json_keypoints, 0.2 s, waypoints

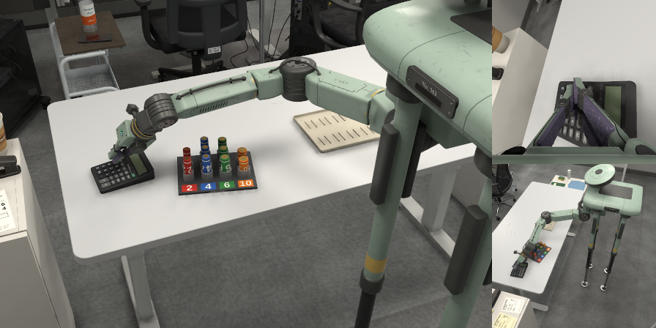R 690 610 54, 47 50 -73, 21 -86 -46, 0. Base. Camera -595 691 956, 75 -27 -61, -35 -94 -1
{"arm": {"points": [633.1, 550.4, 140.8, 687.8, 618.9, 58.2, 692.0, 601.6, 49.1]}, "base": [0.0, 0.0, 0.000]}

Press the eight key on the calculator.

{"arm": {"points": [632.2, 548.7, 130.1, 686.5, 617.1, 47.1, 690.8, 599.4, 37.9]}, "base": [-0.1, -0.2, 0.000]}
